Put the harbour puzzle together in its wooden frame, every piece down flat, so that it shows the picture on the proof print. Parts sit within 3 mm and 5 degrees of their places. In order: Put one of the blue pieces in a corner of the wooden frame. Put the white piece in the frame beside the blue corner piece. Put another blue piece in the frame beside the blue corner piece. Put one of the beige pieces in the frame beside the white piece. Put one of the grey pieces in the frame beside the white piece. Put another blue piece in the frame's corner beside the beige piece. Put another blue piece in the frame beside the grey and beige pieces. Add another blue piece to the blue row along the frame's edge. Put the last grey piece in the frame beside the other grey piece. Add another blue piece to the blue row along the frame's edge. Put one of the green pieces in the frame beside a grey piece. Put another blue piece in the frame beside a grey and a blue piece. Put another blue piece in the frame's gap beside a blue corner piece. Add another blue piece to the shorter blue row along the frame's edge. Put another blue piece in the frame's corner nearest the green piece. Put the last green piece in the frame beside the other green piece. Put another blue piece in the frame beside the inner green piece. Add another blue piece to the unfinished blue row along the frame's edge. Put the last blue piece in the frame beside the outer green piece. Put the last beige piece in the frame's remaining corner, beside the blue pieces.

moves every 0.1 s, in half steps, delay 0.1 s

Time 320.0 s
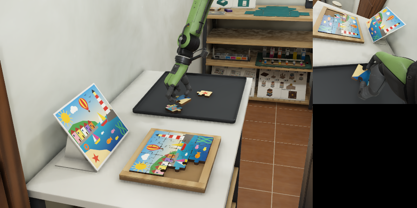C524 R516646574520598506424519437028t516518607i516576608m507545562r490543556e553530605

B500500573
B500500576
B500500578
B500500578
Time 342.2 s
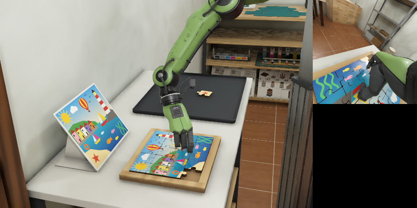C524 R519650501511599504527501404031t515515608i516578608m507544574r490541566e549547533

R527504550496484498500
R515502526498492499500
hold
R502498501
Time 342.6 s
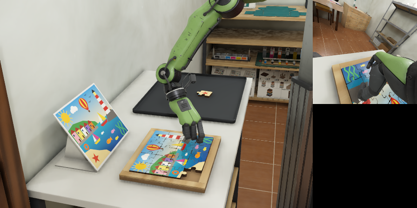C524 R524650510511599503537499407031t515515608i516578608m507544574r490541566e550548537

hold
hold
B500500494
B500500484
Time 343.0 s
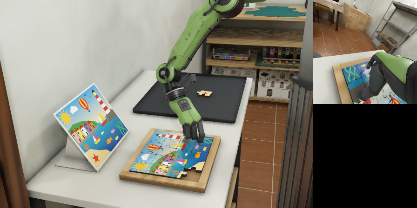C524 R524650510512599503537499407031t515515608i516578608m507544574r490541566e550547537

B500500473
R499500502 B500500462
B500500452
R501500503 B500500444
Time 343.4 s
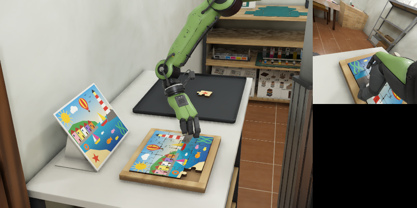C524 R521650523512599502528499404031t515515608i516578608m507544574r490541566e550547550

B500500437
B500500430
B500500426
R499500502 B500500424
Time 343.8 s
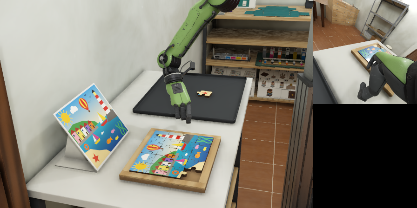C524 R520650552512599500508499400031t515515608i516578608m507544574r490541566e554547573

B500500423
B500500423
B500500425
B500500429
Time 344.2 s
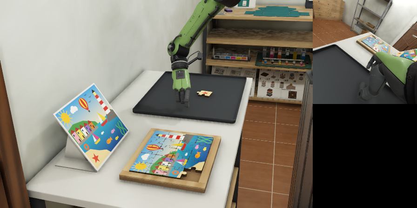C524 R526650585512599497485499401031t515515608i516578608m507544574r490541566e564548598

B500500435
R501498498 B500500442
B500500450
B500500460
